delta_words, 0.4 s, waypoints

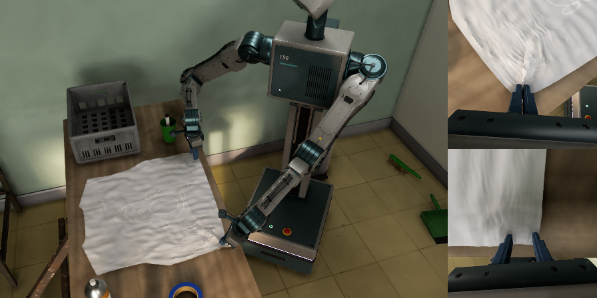R -130 1280 1355, 0 100 0, -39 0 92, 35. L 2 1282 891, -47 86 19, 37 0 93, 2. Camera 1298, 0 68 74, 100 0 0

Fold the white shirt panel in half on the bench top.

R right 4 up 1 near 7 tipaway 0 open 13 L down 5 away 1 tipaway 0 open 3
